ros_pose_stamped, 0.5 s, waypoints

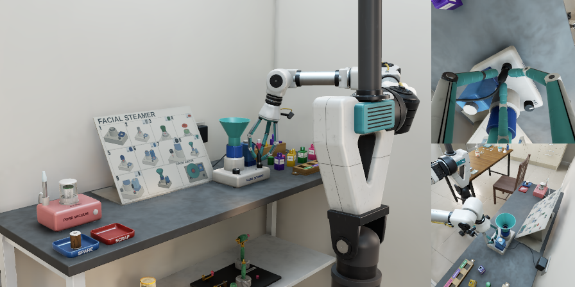R 623 -308 92, 20 10 -97, -55 84 -3, 22, tips 0 -17 199, 15 9 199, -15 9 199. Camera -630 1039 533, 73 -65 -21, -67 -74 0
pose: {position: {x: 0.6230, y: -0.3082, z: 0.0922}, orientation: {x: -0.285, y: 0.952, z: 0.016, w: 0.112}}
gripper: {position: 0.0216}
thumb: {thumb_x: 0.0000, thumb_y: -0.0174, thumb_z: 0.1990}
index: {index_x: 0.0148, index_y: 0.0088, index_z: 0.1991}
middle: {middle_x: -0.0146, middle_y: 0.0087, middle_z: 0.1993}

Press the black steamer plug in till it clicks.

pose: {position: {x: 0.6210, y: -0.3085, z: 0.0920}, orientation: {x: -0.283, y: 0.952, z: 0.016, w: 0.113}}
gripper: {position: 0.0110}
thumb: {thumb_x: 0.0000, thumb_y: -0.0156, thumb_z: 0.1990}
index: {index_x: 0.0081, index_y: 0.0051, index_z: 0.1992}
middle: {middle_x: -0.0114, middle_y: 0.0058, middle_z: 0.1995}
